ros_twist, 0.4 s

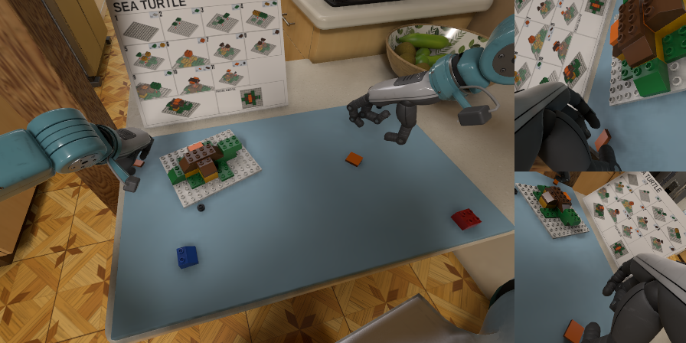R 430 -379 136, 0 -1 -100, 91 42 0, 26, tips 16 19 106, 16 76 108, 6 44 74. L 627 73 42, 20 24 -95, -76 65 0, 15, tips 17 -26 107, 17 -68 107, 6 -44 74. Base. Head -24 52. Camera 198 -30 471, 56 -25 -79, -41 -91 0

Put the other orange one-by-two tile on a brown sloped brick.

right_twist: {linear: {x: -0.001, y: 0.000, z: 0.000}, angular: {x: 0.00, y: 0.00, z: 0.00}}
right_gripper: {position: 0.026}
right_thumb: {thumb_x: 0.000, thumb_y: 0.000, thumb_z: 0.000}
right_index: {index_x: 0.000, index_y: 0.000, index_z: 0.000}
right_middle: {middle_x: 0.000, middle_y: 0.000, middle_z: 0.000}
left_twist: {linear: {x: 0.067, y: 0.007, z: -0.045}, angular: {x: -0.01, y: -0.02, z: 0.00}}
left_gripper: {position: 0.015}
left_thumb: {thumb_x: 0.000, thumb_y: 0.000, thumb_z: 0.000}
left_index: {index_x: 0.000, index_y: 0.000, index_z: 0.000}
left_middle: {middle_x: 0.000, middle_y: 0.000, middle_z: 0.000}
cmd_vel: {linear: {x: 0.000, y: 0.000}, angular: {z: 0.000}}
head: {pan: 0.00, tilt: 0.00}
